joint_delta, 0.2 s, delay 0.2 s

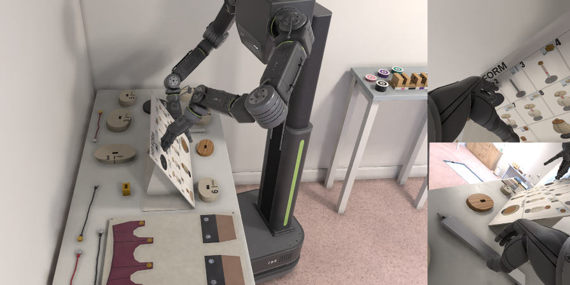R joints 0 39 -35 81 80 -49 -80, 330 -216 37, -5 1 -100, 22 98 0, 33, tips 12 17 105, 18 62 105, 3 63 105, -10 63 102, -23 65 92. L joints 64 49 -103 120 18 -69 92, 446 148 235, 0 0 -100, -100 0 0, 81, tips 13 10 103, 18 -89 104, 3 -90 105, -11 -90 102, -24 -88 86. Torso joints 901. Base. Camera 773 1267 1124, -31 -74 -60, -93 36 4

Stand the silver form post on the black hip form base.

R502494499488502502491501t500500500i500500500m500500501r500501500l500500500 L500500500501499500500500 B500500500
